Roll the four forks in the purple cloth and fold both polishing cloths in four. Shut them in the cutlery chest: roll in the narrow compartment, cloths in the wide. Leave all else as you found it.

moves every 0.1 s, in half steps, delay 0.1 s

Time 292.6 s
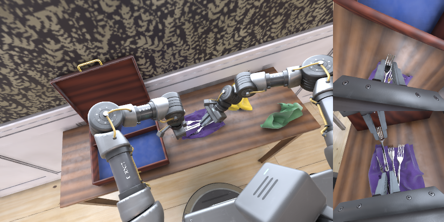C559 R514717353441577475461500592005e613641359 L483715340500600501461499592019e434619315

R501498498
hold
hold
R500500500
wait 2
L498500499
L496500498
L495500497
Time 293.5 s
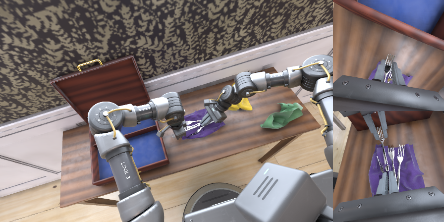C559 R514716353441577475461500592005e613641359 L483715340500600501461499592019e434619315

L495498497
L495498497
L495498497
L495500497
hold
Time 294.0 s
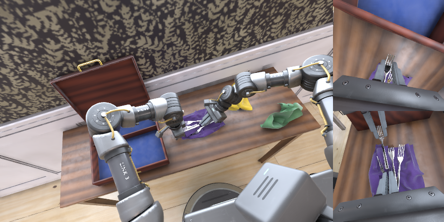C559 R514716353441577475461500592005e613641359 L481715339500600501461499592019e433619314

L498500499
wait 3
L496500498
L495500497
L491500496
L491500496e492492494
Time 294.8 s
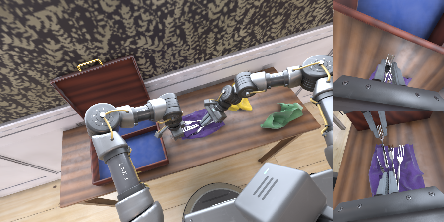C559 R514716353441577475461500592005e613641359 L480715339500600501461499592019e432619314

L491498496
L491496496
L489490495
L489484495
L491478496
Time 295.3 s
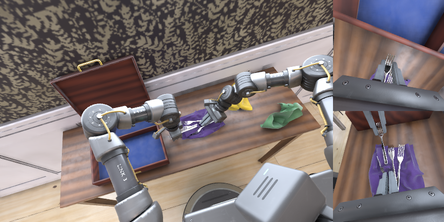C559 R514716353441577475461500592005e613641359 L478714338500600501461499592019e429617312

L493476497
L495482497
L498492499
hold
hold
